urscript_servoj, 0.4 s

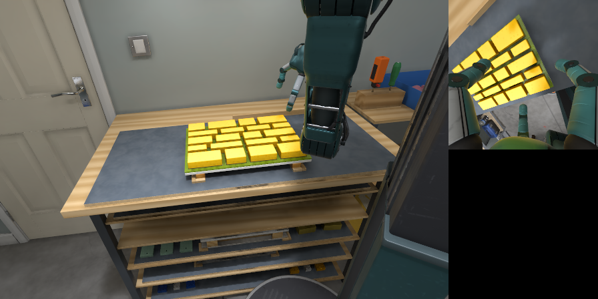R joints 87 13 142 52 -111 156, 211 -306 1097, 24 -11 -96, -88 40 -27, 123, tips 0 -70 153, 60 35 152, -60 35 152. Torso joints 769. Base. Camera 12 450 1404, 45 -70 -55, -86 -50 -5
servoj([1.5224, 0.2235, 2.4836, 0.9041, -1.9347, 2.7278])
rq_move(43)
set_thumb([0.000, -0.070, 0.153])
set_index([0.060, 0.035, 0.152])
set_middle([-0.060, 0.035, 0.152])
set_torso([0.769])
set_base([0.000, 0.000, 0.0000])

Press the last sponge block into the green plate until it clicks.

servoj([1.5043, 0.2558, 2.4648, 0.8953, -1.9368, 2.7465])
rq_move(41)
set_index([0.061, 0.035, 0.152])
set_middle([-0.061, 0.036, 0.152])
set_base([0.000, 0.000, 0.0001])
